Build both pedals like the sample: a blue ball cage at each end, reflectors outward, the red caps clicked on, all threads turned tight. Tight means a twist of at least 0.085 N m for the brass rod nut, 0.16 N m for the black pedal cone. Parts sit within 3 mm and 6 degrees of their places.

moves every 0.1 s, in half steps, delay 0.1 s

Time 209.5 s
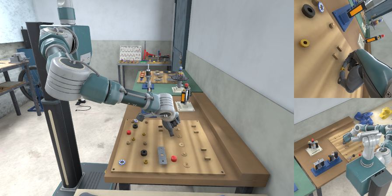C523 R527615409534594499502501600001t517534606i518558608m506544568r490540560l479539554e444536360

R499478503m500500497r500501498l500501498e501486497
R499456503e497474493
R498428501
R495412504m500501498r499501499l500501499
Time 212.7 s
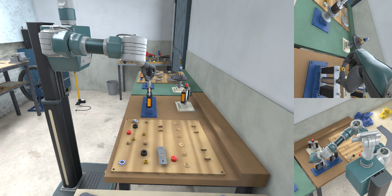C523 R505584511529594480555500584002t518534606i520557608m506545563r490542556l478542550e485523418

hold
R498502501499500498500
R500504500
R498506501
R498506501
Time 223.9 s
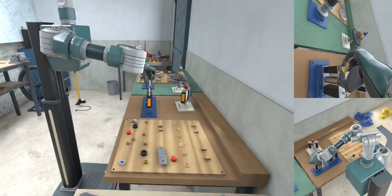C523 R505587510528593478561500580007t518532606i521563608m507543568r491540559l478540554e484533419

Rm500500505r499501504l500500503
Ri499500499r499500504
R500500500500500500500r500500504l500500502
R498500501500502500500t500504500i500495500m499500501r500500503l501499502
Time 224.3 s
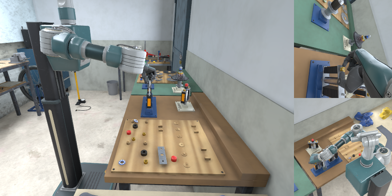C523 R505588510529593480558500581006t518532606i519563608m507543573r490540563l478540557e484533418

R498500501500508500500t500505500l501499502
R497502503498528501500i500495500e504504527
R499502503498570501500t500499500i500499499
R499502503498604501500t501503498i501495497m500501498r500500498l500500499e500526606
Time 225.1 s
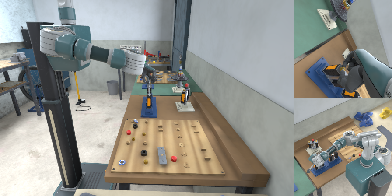C523 R504588509503594466600499508001t518534606i520558607m507543571r490540563l479539557e483540441

R496498502497616499500m500500497r500500497l500500498e494396596
R498498501497608499500i502489494m500500497r500500497l500500498e485420582
R498496501500570500500e487456548
Rm500500497r500501498l500501498
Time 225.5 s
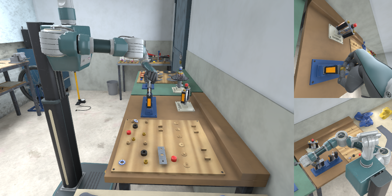C523 R503588510478594473575498434001t518535606i518558608m507543567r490540560l479539554e481525460

hold
hold
Rt501510495m500501498r500501498l500501499
Rr500501499
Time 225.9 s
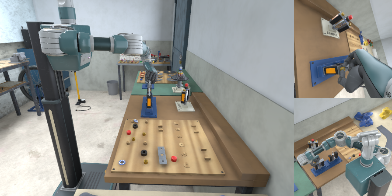C523 R503588510475594476567499425001t518535606i518558608m507543564r490541558l479541552e480523462

R498498501500490500500t500505498i501495497m500501500
R500498500500476500500t500500499i500499500m500499501r500499501l500499501e505510487
R500500500500446500500t500499500i500501500e511520462
R499500498500412500500t500498500i500502500e517534437
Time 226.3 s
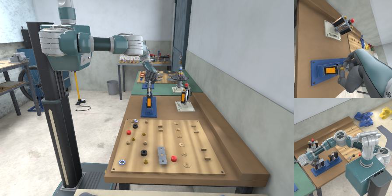C523 R503588510478594473575499434002t518534606i518559609m507544564r491541557l478541552e480523461

R499500498500392500500t500497500i500502499e518542415
R499500498502386499500i500502500e515548403
R497500499502386499500e507556396
R497498499500386500500e503542386
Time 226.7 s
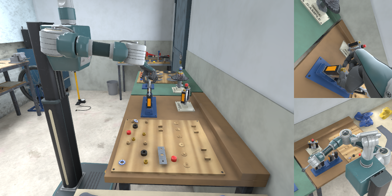C523 R504588510502594465600499504006t518531606i518562608m507543564r491540558l478540553e484531446

R499500498500384500500i500501500m500500501r500500501
R499500498500384500500m500500505r500500503l501499502
R497500499502414499500r500500503
R498500501502458499500m500500505r500500503l501499502
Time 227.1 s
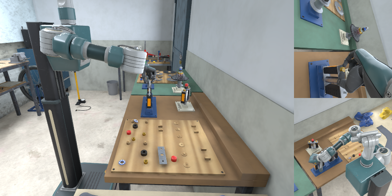C523 R505588510527593476566500575007t518531606i518563608m507543567r491540560l479540554e484535423

Rm500500504r499501503l500500502
Rm500500504r499501503l500500502
R498500501t500500501r500500503
Rm500500502r500500502l500500502
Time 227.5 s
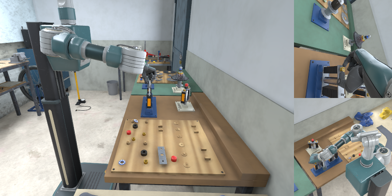C523 R505588510529593479558500582007t518531606i518563608m507543573r490541563l479539557e484534418

Rt500503501i500496500r500500502l500500503
R497500503501506502500t499505500i500494500
R497502503501522502500t500504500e503500521
R497502503498562501500t500499499i500499499
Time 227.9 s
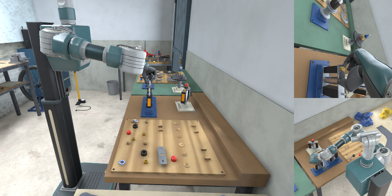C523 R505588510528594479561500580002t517534607i518559609m507543574r490541566l478539559e484534418

R499502503498600501500t501503497i501495496m500501499r500500499l501500499
R497500503498618501500t501508495i502491494m500500497r500500497l501500497e494536615
R496498502497622499500t502511494i502490494m500500497
R496498502497618499500i502491495m500500497r500500497l501500497e487498610
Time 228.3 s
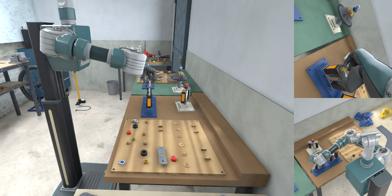C523 R504588509508594466597500523002t517534606i518558607m507543572r490541564l479539558e484539434

R495498503497614499500t502511495i502489495m500500497r500500497e495434599
R496498502497614499500m500500497l501500498e495400595
R496498502497614499500m500500497r500500497l500500498e487412590
R499496503500580500500e487448557
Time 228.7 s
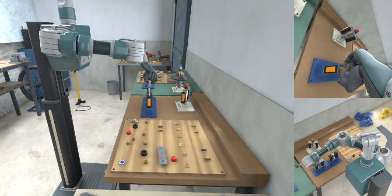C523 R503588509481594470583499444001t518535606i518558608m507543568r490540561l479539555e482530455

Rm500500497r500501497l500500498
R498498501500508500500
hold
R496498502500500500500t501510495m500501498r500501498l500501499
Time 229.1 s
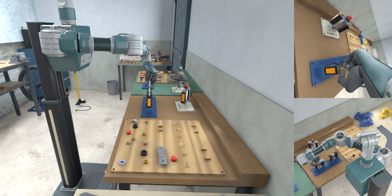C523 R503588510475594476566498425001t518535606i518558608m507543565r490541558l479539553e480523462

Rt501508496i502491494r500501499
R498500501501486502500t500503499i501496498m499500500
R500500500501466502500t500499500i500501500m500499501r500499501l500499501e507508481
R500500500502434499500e514522454
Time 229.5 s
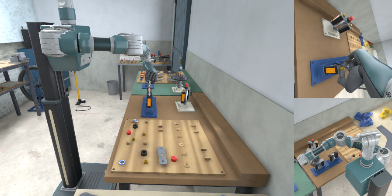C523 R503588510476594474571499430002t518535606i518559608m506544564r490542557l479540552e480523462

R499500498502404499500t500498500i500502500e518540430
R499500498502388499500t500497500i500502500e518542415
R499500498500386500500t500497501i500502500e512550402
R497500499500386500500t500498500i499502500e504558390
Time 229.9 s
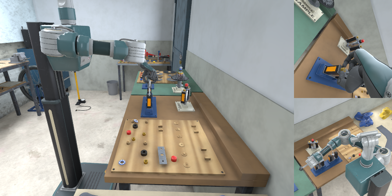C523 R504588510497594465599500490006t518532606i518561608m507543564r490541558l478539553e483529449

R499500498502386499500e501536387
R499500498502384499500t500501500m500500501
R497498499502388499500t500501500i500501500m500500503r500500502l501500502
R497498499502426499500
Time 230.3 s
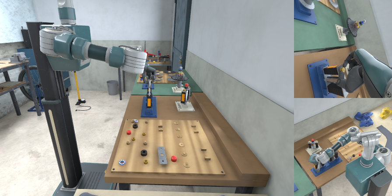C523 R505588510523594473575500566007t518531606i518563609m507543565r490541558l478539553e484536427

R497500499500470500500m500500505r500499503l500500503
R497502503t499500500i500500499m500500505r500498503l500500503
Rm500500505r500499503l500500503
Rm500500504l500500503
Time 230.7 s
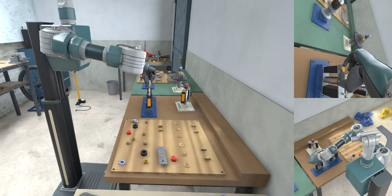C523 R505588510529593479558500582007t518531606i518563608m507543571r491539562l479539556e484534418

Rr500500502
R498500501500502500500t500505500i501495500r499501503l500500502
R498500501500508500500
R497502503500532500500i500495500r500501502e503508530
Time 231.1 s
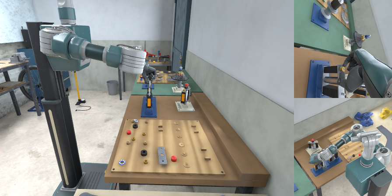C523 R505588510528594479559500581003t517534606i518561608m507543574r490540565l478539559e484534418

R499502503500574500500t500499499i500499499
R500502504500606500500t501503497i501495497m500501498r500500498l501500498e499528604
R499500503500620500500t502508495i502492495m500500497r500500497
R496498502497622499500t502510495i502491496m500500497r500500497l501501497e484530613
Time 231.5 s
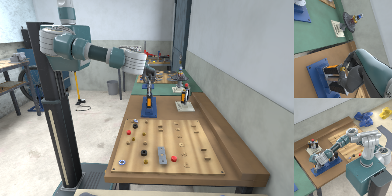C523 R505588510513594468593500538002t517534606i519558607m507544573r490540565l479539559e484537430

R495498503498618501500t502512495i502490496m500500497r500500497e490480608
R495500503498614501500m500500497r500500497l501500498e498418600
R498498501497616499500i501490495m500500497r500500497l500500498e493396596
R498498501497606499500i500489494m500500497r500500497l500500498e486424584
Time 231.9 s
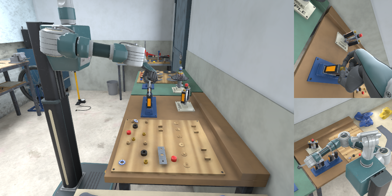C523 R503588509486594469590499457001t518535606i520559608m507543569r490540561l479540556e482534451

R499498503500566500500
R498496501m500500497r500501497l500501498e495488513
Re499492503
hold
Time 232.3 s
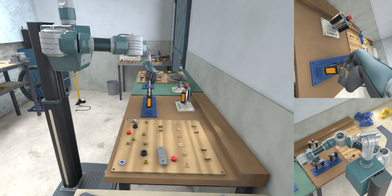C523 R503588510475594477566499425000t518536606i518559608m507543565r490541558l479540553e480524462

Rm500501498r499501499l500501498
hold
Rt501509495i502490494
R498500501500488500500t500504498i501495498l500500501
R499500498500472500500t500499500i500501500m500499501r501499500e506508484
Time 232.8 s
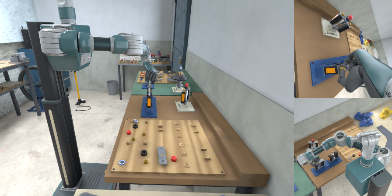C523 R503588510475594477566499425001t518536606i518559608m507544563r490542557l478542551e480523462

R499500498500442500500e512522464
R499500498500412500500t500498500i500502499e516540435
R499500498500392500500t500497501i500502500e517544417
R499500498500386500500e513550404
